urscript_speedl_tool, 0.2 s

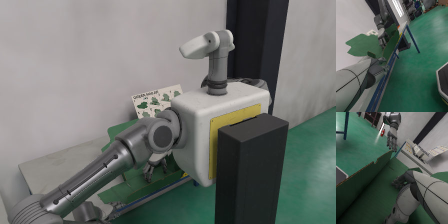R -88 909 1292, -2 100 -1, -80 -2 -60, 99, tips 9 -6 134, 25 109 136, 6 108 135, -12 109 131. L -267 918 941, 5 99 13, -29 14 -95, 39, tips 31 -105 101, 29 -155 105, 5 -166 110, -19 -156 105. Base. Camera 1726, -1 39 92, 100 3 0

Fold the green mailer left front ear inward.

speedl(in_tool([0.004, -0.001, -0.002, 0.00, 0.00, 0.00]), a=5) # right
rq_move(13) # right
set_thumb([0.000, 0.000, 0.000]) # right
set_index([0.000, 0.000, 0.000]) # right
set_middle([0.000, 0.000, 0.000]) # right
set_ring([0.000, 0.000, 0.000]) # right
speedl(in_tool([0.082, 0.047, -0.011, -0.02, -0.06, -0.19]), a=5) # left
rq_move(159) # left
set_thumb([0.000, 0.000, 0.000]) # left
set_index([0.000, 0.000, 0.000]) # left
set_middle([0.000, 0.000, 0.000]) # left
set_ring([0.000, 0.000, 0.000]) # left
set_base([0.001, 0.001, 0.00])
